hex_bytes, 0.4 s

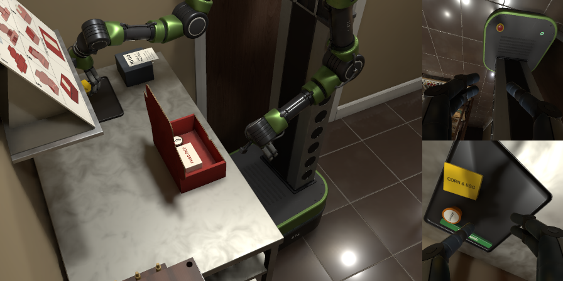R -443 1062 1226, -8 99 -11, 92 3 -40, 57, tips 0 -38 145, 12 37 147, -12 36 147. L 197 1294 1141, 35 91 20, -56 3 83, 43, tips 0 31 146, 12 -29 146, -12 -30 147. Base. Camera 2013, 0 74 68, 100 0 0

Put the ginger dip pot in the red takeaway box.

79F40A8E57E17DD9F18B58008008008008008008008008008028047FF800800800A7E800800800800800800800800800800800800
